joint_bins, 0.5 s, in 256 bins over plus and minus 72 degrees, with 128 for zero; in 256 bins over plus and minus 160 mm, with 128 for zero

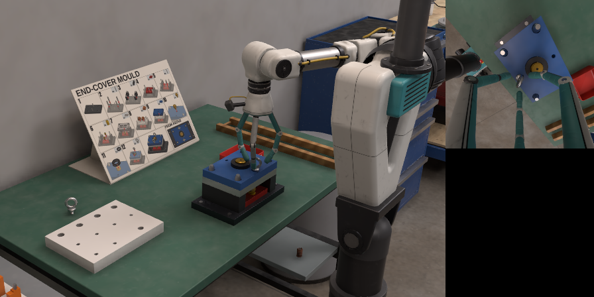R joints 67 61 -79 132 76 -91 134, 435 -233 992, -1 0 -100, 43 -90 0, 48, tips 0 -30 199, 26 15 200, -28 15 200. Torso joints 474. Base. Camera -413 1047 1735, 55 -73 -42, -79 -61 3

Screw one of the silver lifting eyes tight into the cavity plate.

131 128 125 128 128 129 85 68 128 128 128 128 128 128 130 127 128 128 128 128 128
